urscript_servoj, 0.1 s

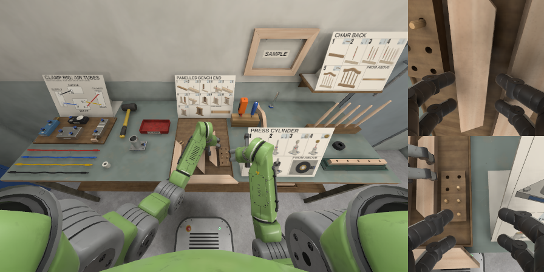R joints -4 -42 58 107 136 123 -129, 426 -181 159, 41 0 -91, -1 -100 0, 53, tips 19 -34 146, 18 35 147, -18 35 147, -18 -34 146. L joints -26 11 20 75 149 107 84, 556 -44 49, 26 -18 -95, 0 98 -19, 47, tips 19 31 146, 18 -33 147, -18 -32 146, -18 32 147. Torso joints 762. Base. Head 0 54. Camera 105 0 779, 59 0 -81, 0 -100 0
servoj([-0.0684, -0.7378, 1.0149, 1.8728, 2.3694, 2.1443, -2.2464]) # right
rq_move(148) # right
set_thumb([0.019, -0.034, 0.146]) # right
set_index([0.018, 0.035, 0.147]) # right
set_middle([-0.018, 0.035, 0.147]) # right
set_ring([-0.018, -0.034, 0.146]) # right
servoj([-0.4464, 0.1949, 0.3554, 1.3012, 2.6029, 1.8611, 1.4599]) # left
rq_move(159) # left
set_thumb([0.019, 0.031, 0.146]) # left
set_index([0.018, -0.033, 0.147]) # left
set_middle([-0.018, -0.032, 0.146]) # left
set_ring([-0.018, 0.032, 0.147]) # left
set_torso([0.762])
set_base([0.000, 0.000, 0.0000])
set_head([0.0012, 0.9436])

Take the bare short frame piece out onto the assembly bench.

servoj([-0.0703, -0.7375, 1.0153, 1.8724, 2.3676, 2.1449, -2.2455]) # right
set_thumb([0.019, -0.034, 0.147]) # right
set_index([0.018, 0.034, 0.147]) # right
set_middle([-0.018, 0.036, 0.147]) # right
servoj([-0.4176, 0.1690, 0.3653, 1.3239, 2.6076, 1.8701, 1.4279]) # left
rq_move(157) # left
set_thumb([0.019, 0.032, 0.147]) # left
set_index([0.018, -0.032, 0.146]) # left
set_ring([-0.018, 0.033, 0.146]) # left
set_base([0.000, 0.000, 0.0004])
